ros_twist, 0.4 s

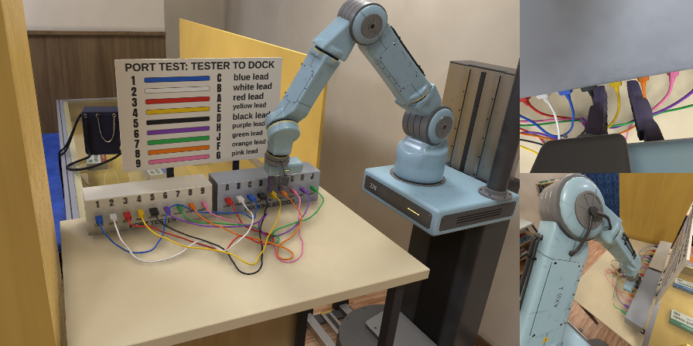R 523 -79 78, 0 -19 -98, -100 1 -1, 23. Base. Camera 1057 973 599, -39 -84 -38, -91 41 5

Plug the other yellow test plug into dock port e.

twist: {linear: {x: 0.101, y: 0.080, z: 0.172}, angular: {x: -0.08, y: 0.00, z: 0.03}}
gripper: {position: 0.023}
cmd_vel: {linear: {x: 0.000, y: 0.000}, angular: {z: 0.000}}
